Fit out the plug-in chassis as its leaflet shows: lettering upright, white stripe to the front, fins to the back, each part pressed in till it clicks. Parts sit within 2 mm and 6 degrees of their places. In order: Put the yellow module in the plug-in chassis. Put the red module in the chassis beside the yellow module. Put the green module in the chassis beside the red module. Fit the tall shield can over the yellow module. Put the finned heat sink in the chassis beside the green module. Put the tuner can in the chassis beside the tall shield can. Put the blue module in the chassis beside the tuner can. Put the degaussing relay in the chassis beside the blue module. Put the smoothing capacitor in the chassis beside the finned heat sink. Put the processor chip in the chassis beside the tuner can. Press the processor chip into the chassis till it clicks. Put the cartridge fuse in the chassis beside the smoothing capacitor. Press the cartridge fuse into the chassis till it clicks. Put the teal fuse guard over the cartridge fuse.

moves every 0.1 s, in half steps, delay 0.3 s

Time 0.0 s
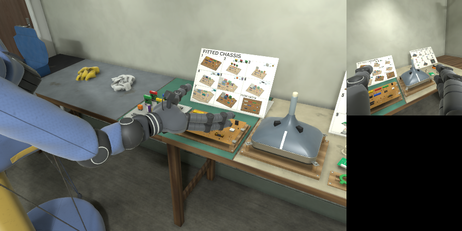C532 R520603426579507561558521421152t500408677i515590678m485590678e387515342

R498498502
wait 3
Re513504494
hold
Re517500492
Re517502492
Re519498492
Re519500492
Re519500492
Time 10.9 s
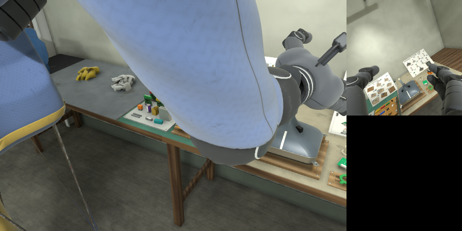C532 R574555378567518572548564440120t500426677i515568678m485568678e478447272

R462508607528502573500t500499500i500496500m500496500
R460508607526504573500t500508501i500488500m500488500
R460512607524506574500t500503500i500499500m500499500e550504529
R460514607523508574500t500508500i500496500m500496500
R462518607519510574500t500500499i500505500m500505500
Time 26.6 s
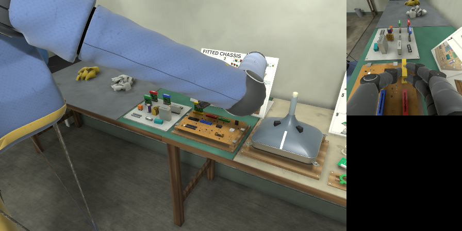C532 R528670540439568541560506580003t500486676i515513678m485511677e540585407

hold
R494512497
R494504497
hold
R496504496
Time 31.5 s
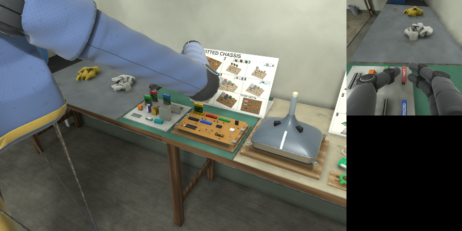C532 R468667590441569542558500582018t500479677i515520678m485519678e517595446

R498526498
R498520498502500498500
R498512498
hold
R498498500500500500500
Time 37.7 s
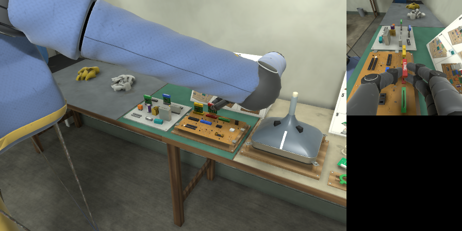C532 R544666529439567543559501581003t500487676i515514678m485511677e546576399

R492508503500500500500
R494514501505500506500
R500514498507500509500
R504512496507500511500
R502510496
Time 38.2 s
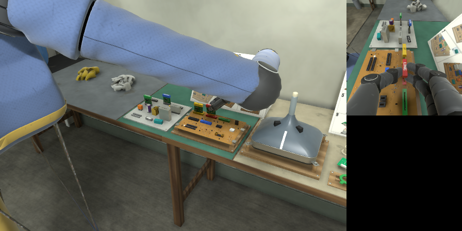C532 R542668530442570542559501580003t500487676i515514678m485511677e546577399

hold
hold
R494510501500500500500
R494516501
R494522501
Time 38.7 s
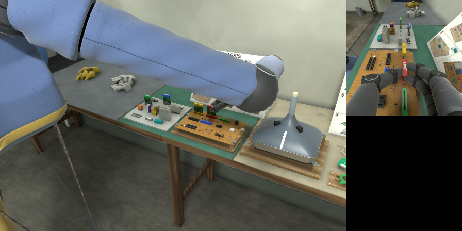C532 R543669530439566544559502580003t500487676i515514678m485511677e545578400

R494522501
R494520499i500478490m500483492
R494518499
R494510499
R494502499
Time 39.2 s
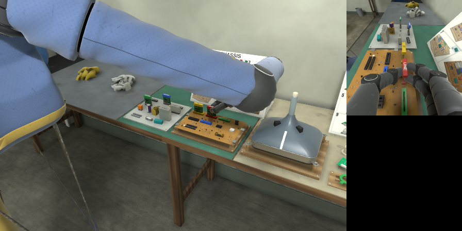C532 R543671530438565544559501580003t500487676i515514678m485511677e545579402

hold
R494502499
hold
hold
R496500498t500519490i500483493m500487494
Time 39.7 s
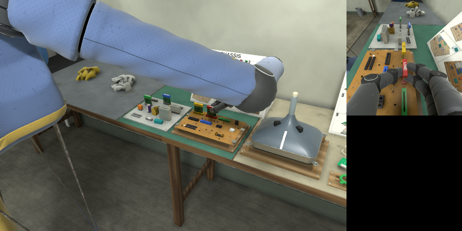C532 R543670530438565544559502580003t500487676i515515678m485511677e545579401

R496496498t500507497i500494498m500495498
Rt500499500i500501500m500501500
Rt500498500i500502500m500502500
Rt500497500i500503500m500503500
Rt500497500i500503500m500503500
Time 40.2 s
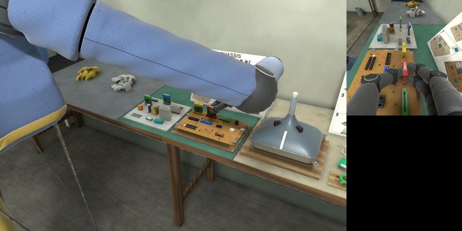C532 R543670530439565544559502580005t500486676i515515678m485512677e545579400

R496496500
R496494500t500497500i500502500m500503500
R496486500t500497500m500503500
R498474500m500503501
R498456500t500498501m500502501
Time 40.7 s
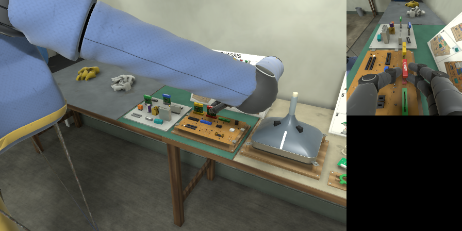C532 R543670530439566544559502580013t500482676i515519678m485516677e545579400

R494442501m500502501
R473436513m500501500
R451440526500500498500e506490501
R426462543e498502516
R409482553
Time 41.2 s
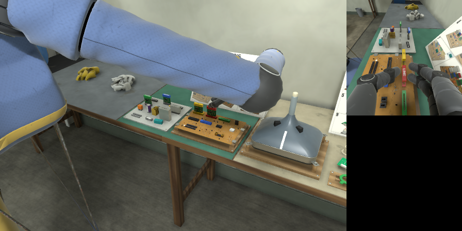C532 R541659531439566544560501580018t500479677i515520678m485520678e547576397

R402496557500498498500
R402498557
R402498555500500498500
R402498555498500498500
R402494555e479520549
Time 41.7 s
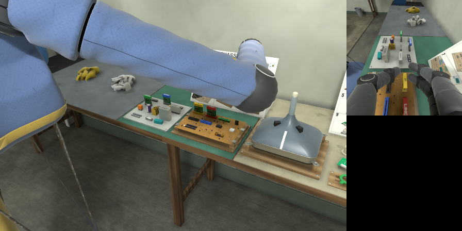C532 R517655545440567543559501581019t500479677i515520678m485520678e544580403

R400496558500500498500e478518551
R402496555
R402496555500500496500
R402496557
R402498557
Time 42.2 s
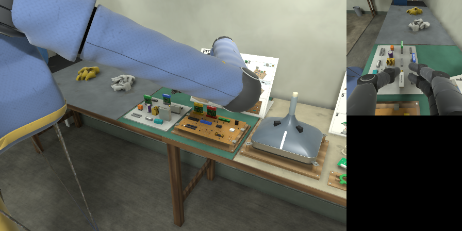C532 R494655559441569542559501581019t500479677i515520678m485520678e538586415

R402504555500500498500e467516562
R405510553500500496500
R421522545
R441534533500500498500
R464538518
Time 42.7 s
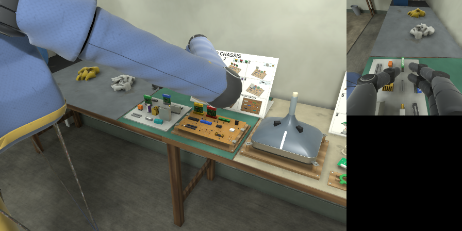C532 R469656573442570541558500581019t500479677i515520678m485520678e529591431

R481534508
R490524503
R496514500
hold
hold
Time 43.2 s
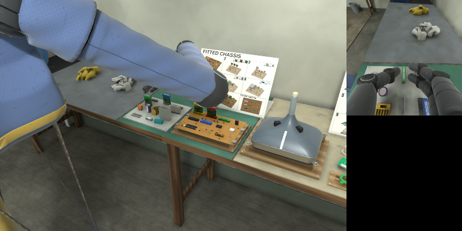C532 R460665578443571541558500581019t500479677i515520678m485520678e522595436

hold
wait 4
R498504500500498498500
R498510500
R498520500
R498528498502500498500
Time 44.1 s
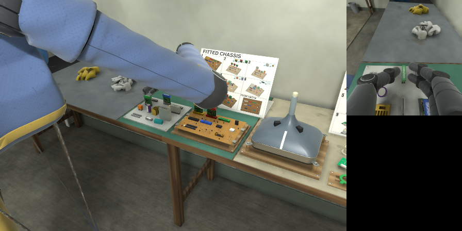C532 R460666578443571541558500582019t500479677i515520678m485520678e522596436

R498530498
R496526498
R496518500
R498512500
R498504500
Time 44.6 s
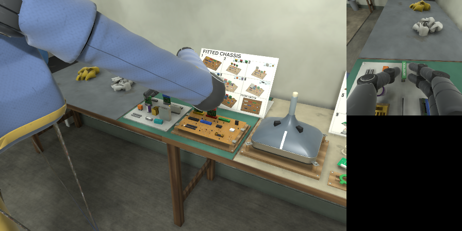C532 R461673578443571541557498582019t500479677i515520678m485520678e520598436

hold
hold
hold
Rt500506500i500494500m500495500
R498500500
Rt500506500i500494500
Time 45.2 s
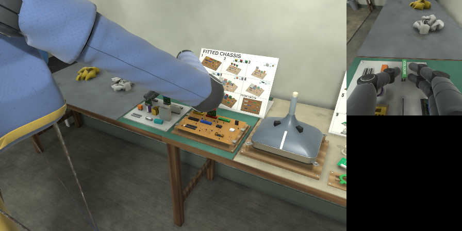C532 R461675578443571541558498582018t500479677i515520678m485520678e520599436

Rt500506500i500494500m500495500
Rt500501499i500499499m500495500
Rt500502499i500497499m500499500
Rt500512495i500490496m500493497
Rt500523489i500483493m500486493
Rt500530484i500477489m500480490
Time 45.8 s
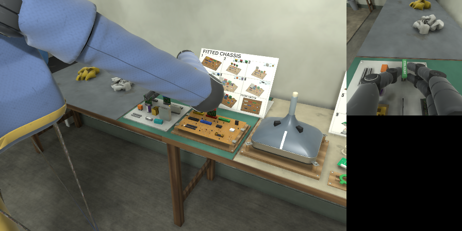C532 R461675578443571541558498582008t500484678i515515679m485514679e520599436

Rt500528485
hold
R498498500
hold
hold
